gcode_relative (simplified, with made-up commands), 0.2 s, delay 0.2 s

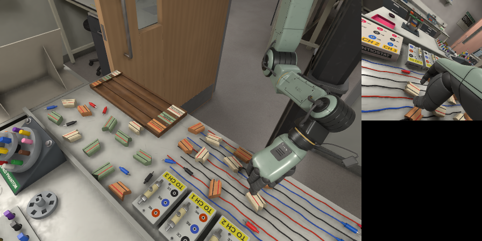R -53 473 72, -1 0 -100, 61 79 0, 25, tips 20 25 148, 20 87 150, 8 53 90, -13 48 80. Base. Camera 26 851 637, 32 -62 -72, -87 -49 3

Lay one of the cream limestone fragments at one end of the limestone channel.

G91 G1 X7.2 Y1.8 Z-0.6 A0.0 B0.0 C0.2 S25.3
